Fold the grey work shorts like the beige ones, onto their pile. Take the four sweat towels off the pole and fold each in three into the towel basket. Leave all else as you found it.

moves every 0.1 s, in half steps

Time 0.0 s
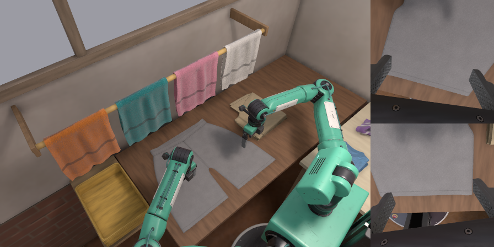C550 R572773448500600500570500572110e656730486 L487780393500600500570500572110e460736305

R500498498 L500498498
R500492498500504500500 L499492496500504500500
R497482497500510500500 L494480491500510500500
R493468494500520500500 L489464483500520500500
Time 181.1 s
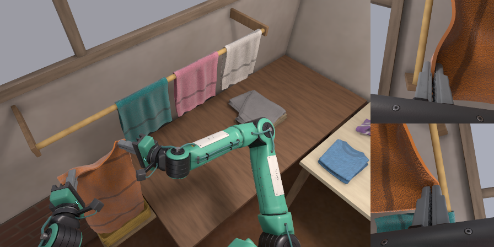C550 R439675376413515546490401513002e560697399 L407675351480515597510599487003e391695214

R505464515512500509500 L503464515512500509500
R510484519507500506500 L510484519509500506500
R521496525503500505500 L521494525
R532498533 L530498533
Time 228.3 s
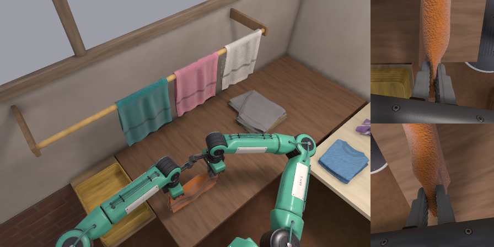C550 R517762392495600497456500590012e610732405 L478762370506600503543500410008e410707304

R451482453500520502500 L441482479500522500500
R446484448500520502500 L433484480500520500500
R442486445500520500500 L428486481500520500500e461510461
R440488444500522500500e428468511 L426488484500522500500
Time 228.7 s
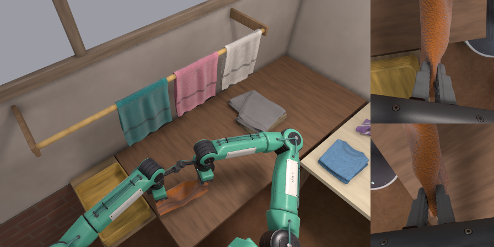C550 R505759382494600499470500595012e596727408 L463759367507600502529500404008e401709296

R440490446500522500500e427468509 L425488486500522500500
R440490446500520502500e425468505 L425490486500520500500
R441494449500520502500 L429492489500520500500
R443496451500522502500 L434496492500522502500
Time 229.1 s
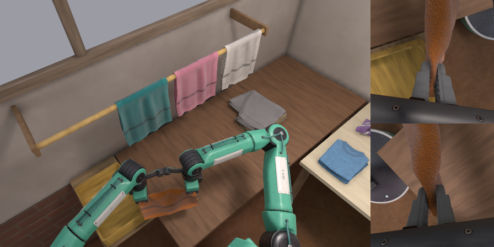C550 R492758371494600500485499599011e581720409 L447757365508600500514499401008e394712288

R446496456500522500500 L440498495502524502500
R445498460500522500500 L441498498500524500500
R442498463500522502500 L440498502500524500500
R440500467500524502500 L442498504500524500500
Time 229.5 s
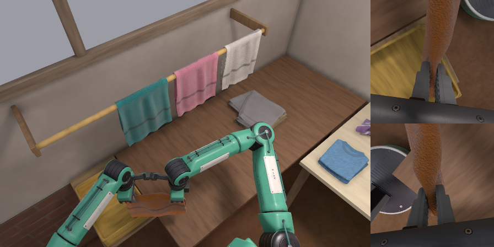C550 R480758363494600501501499600011e566716408 L434757365507600499497500400008e390716284

R439500471500524502500e432480485 L441498506500522500500e490510488
R436498472500524500500e432478483 L441498506500524500500e492508490
R436496474500524500500e430482481 L441498508502524502500e495510495
R434498476500522502500e433488480 L442498512502524502500e496512501
